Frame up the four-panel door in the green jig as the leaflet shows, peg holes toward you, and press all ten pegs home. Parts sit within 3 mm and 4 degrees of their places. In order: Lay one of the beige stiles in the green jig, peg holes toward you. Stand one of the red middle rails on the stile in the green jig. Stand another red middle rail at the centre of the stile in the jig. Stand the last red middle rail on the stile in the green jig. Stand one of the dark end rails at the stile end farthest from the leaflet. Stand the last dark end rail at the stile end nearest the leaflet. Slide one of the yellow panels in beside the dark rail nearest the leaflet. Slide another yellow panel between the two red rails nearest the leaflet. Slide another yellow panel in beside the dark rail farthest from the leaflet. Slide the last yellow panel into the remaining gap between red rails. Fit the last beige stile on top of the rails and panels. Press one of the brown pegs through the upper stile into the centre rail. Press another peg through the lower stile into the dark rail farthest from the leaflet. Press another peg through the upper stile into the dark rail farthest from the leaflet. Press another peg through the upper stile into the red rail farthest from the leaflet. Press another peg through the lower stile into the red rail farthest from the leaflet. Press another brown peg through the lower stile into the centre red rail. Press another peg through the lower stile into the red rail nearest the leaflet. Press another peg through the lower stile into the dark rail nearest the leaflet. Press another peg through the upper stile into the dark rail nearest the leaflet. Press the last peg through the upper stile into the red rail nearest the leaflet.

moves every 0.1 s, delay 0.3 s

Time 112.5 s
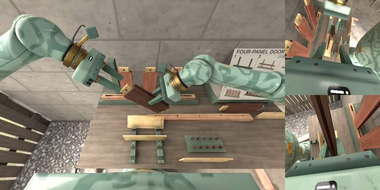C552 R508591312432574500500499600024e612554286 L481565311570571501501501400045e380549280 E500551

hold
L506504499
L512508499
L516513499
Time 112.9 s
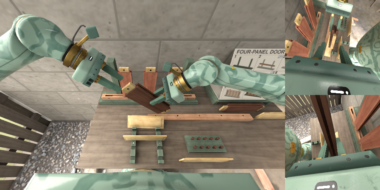C552 R509589311430571500500500600024e615555283 L481565311570571501501501400045e381549280 E500551

R501499499500500501500 L518516499
R500499499 L519518499500500499500
L519518499
R500499500 L516515500
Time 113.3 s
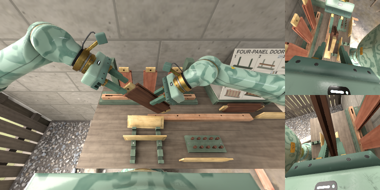C552 R509589311430571500500500600024e615555283 L486569311570571501500501400045e383551283 E500551

L512511500
L507507499
hold
hold
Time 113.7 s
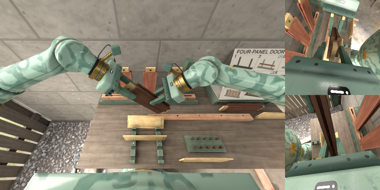C552 R509589310430571500500500600024e615555283 L493576311571571501500501400045e388555286 E500551

L500499500500500500460
L500499500500500500460
L500499499500500500460
hold
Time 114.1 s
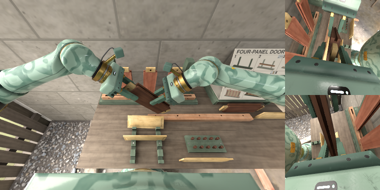C552 R509589311430571500500500600024e615555283 L494578311571571501500501400045e389556287 E500551

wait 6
L499500500
hold
hold
hold
